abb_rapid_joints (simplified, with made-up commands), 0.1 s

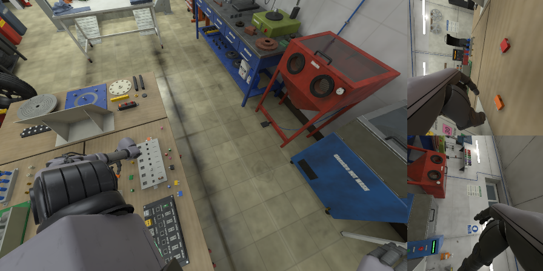R joints -11 52 135 154 46 -163, 509 -376 1269, 72 -62 -30, 67 53 52, 96, tips 15 -12 123, 26 105 124, 5 106 125, -16 106 122, -40 102 103. L joints -40 43 75 43 -101 120, -108 570 906, -50 -50 -71, 80 -58 -15, 23, tips 15 -20 124, 23 -72 125, 5 -44 75, -11 -40 66, -27 -37 60. Torso joints 667. Base. Camera 201 51 1763, 31 38 -87, 78 -63 0
T_ROB_R: MoveAbsJ [-11.4,51.6,134.7,154.2,46.1,-163.0], v10, fine, tool0;
T_ROB_R: g_MoveTo 96.0;
T_ROB_R: Set_thumb [15.0,-12.1,123.1];
T_ROB_R: Set_index [25.9,105.4,124.4];
T_ROB_R: Set_middle [5.0,106.4,125.3];
T_ROB_R: Set_ring [-16.1,106.2,121.7];
T_ROB_R: Set_little [-39.7,102.0,103.2];
T_ROB_L: MoveAbsJ [-39.8,43.5,74.8,43.5,-100.9,120.0], v10, fine, tool0;
T_ROB_L: g_MoveTo 23.2;
T_ROB_L: Set_thumb [14.7,-19.8,124.1];
T_ROB_L: Set_index [22.8,-72.5,125.1];
T_ROB_L: Set_middle [5.0,-43.5,74.6];
T_ROB_L: Set_ring [-11.3,-40.0,65.8];
T_ROB_L: Set_little [-27.0,-37.4,60.0];
Set_torso [667.4];
Set_base [0.0,0.0,0.0];

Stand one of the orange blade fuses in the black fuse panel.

T_ROB_R: MoveAbsJ [-11.4,51.7,134.7,154.2,46.2,-162.9], v10, fine, tool0;
T_ROB_R: Set_thumb [15.0,-12.0,123.1];
T_ROB_R: Set_ring [-16.1,106.2,121.8];
T_ROB_L: MoveAbsJ [-36.8,41.0,70.3,40.0,-100.1,117.5], v200, fine, tool0;
T_ROB_L: Set_thumb [14.8,-19.3,124.1];
T_ROB_L: Set_index [22.7,-72.6,125.1];
T_ROB_L: Set_middle [5.0,-43.3,75.0];
T_ROB_L: Set_ring [-11.5,-40.1,65.1];
T_ROB_L: Set_little [-27.0,-37.6,60.3];
Set_base [0.1,-0.1,0.0];
